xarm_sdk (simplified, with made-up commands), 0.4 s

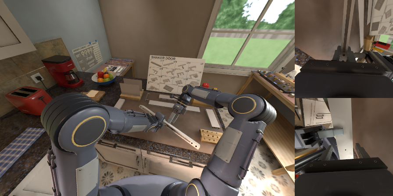R 436 -176 1062, -47 50 -73, 49 -53 -69, 75. L 448 -121 1042, 50 -49 -71, 50 -51 71, 19. Base. Head -2 41. Camera 58 -5 1599, 75 -3 -66, -4 -100 0
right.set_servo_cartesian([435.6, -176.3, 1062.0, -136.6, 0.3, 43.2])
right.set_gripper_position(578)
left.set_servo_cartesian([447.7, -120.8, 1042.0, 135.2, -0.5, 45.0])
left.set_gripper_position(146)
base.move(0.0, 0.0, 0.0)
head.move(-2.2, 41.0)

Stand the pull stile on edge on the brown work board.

right.set_servo_cartesian([377.5, -220.7, 1084.4, -148.1, 3.4, 32.1])
left.set_servo_cartesian([446.5, -120.9, 1043.4, 135.0, -0.4, 45.0])
left.set_gripper_position(3)
base.move(0.0, 0.2, 0.0)
